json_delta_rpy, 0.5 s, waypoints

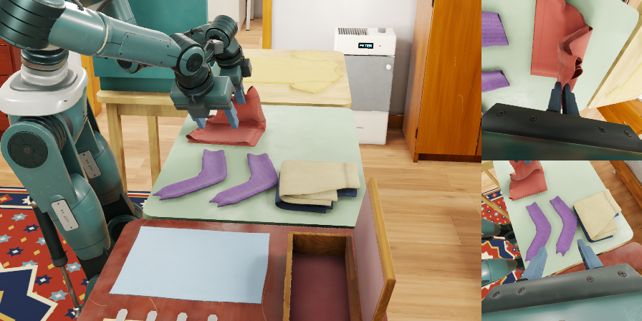R 357 -237 934, 28 51 -81, 94 -33 12, 59. L 417 118 856, 22 35 -91, 13 91 38, 5. Base. Camera 360 -1423 1414, 3 90 -43, 100 -4 0

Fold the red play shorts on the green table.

{"right": {"position": {"x": -0.1, "y": 0.4, "z": 0.0}}, "left": {"position": {"x": -5.2, "y": -31.9, "z": -38.9}, "rotation": {"roll": 7.4, "pitch": 1.9, "yaw": 1.5}}}
